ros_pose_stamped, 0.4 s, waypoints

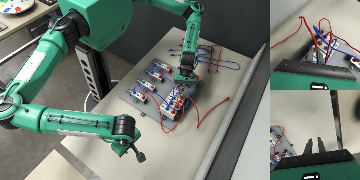R 566 -440 214, 1 1 -100, -12 -99 -1, 20. L 612 -3 113, 29 -49 -82, -86 -51 0, 11. Base. Camera 725 -598 956, -34 46 -82, 81 59 -1
right_pose: {position: {x: 0.5659, y: -0.4402, z: 0.2139}, orientation: {x: -0.998, y: 0.062, z: -0.006, w: 0.007}}
right_gripper: {position: 0.0195}
left_pose: {position: {x: 0.6122, y: -0.0032, z: 0.1130}, orientation: {x: 0.829, y: -0.474, z: 0.257, w: 0.148}}
left_gripper: {position: 0.0113}
base: {forward: 0.0000, left: 0.0000, turn_left: 0.000}

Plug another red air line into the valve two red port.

right_pose: {position: {x: 0.5659, y: -0.4402, z: 0.2138}, orientation: {x: -0.998, y: 0.062, z: -0.006, w: 0.007}}
left_pose: {position: {x: 0.6120, y: -0.0040, z: 0.1070}, orientation: {x: 0.829, y: -0.474, z: 0.257, w: 0.148}}
left_gripper: {position: 0.0000}
